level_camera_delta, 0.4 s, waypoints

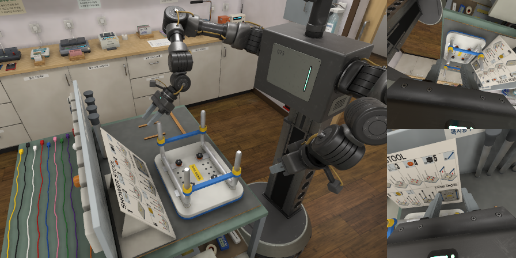R -194 603 847, -66 66 -36, -48 0 88, 48. L 247 518 497, -24 82 53, -91 0 -41, 45. Base. Camera 876, 0 61 79, 100 1 0

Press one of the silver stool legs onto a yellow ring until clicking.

R383554595494505511500 L500500500500500500500 B500500500
